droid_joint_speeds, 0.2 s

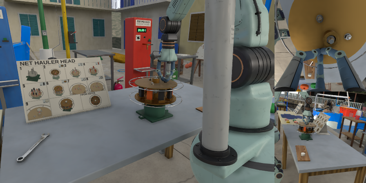R joints 9 5 125 2 42 21, 348 -58 192, 0 0 -100, 85 -52 0, 0, tips 0 -6 144, 8 5 144, -8 4 144. Torso joints 275. Base. Camera -271 539 403, 78 -54 -31, -56 -83 2

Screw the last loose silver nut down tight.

[0.00, 0.02, 0.01, 0.00, -0.03, 0.55, 0.85, 0.000, 0.000, 0.000, 0.000, 0.000, 0.000, 0.000, 0.000, 0.000, 0.000, 0.000, 0.000, 0.00]
